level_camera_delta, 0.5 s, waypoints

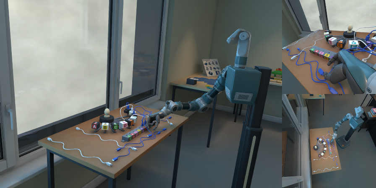R 118 666 1575, -20 71 -67, -96 -1 28, 13, tips 15 27 124, 16 67 125, 6 43 74, -10 41 66, -21 39 59. Base. Camera 714, 2 26 96, 100 -7 0

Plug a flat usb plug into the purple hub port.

R497526471503563505501t499500500i499501500m500500501r500500501l500501501 B500500500
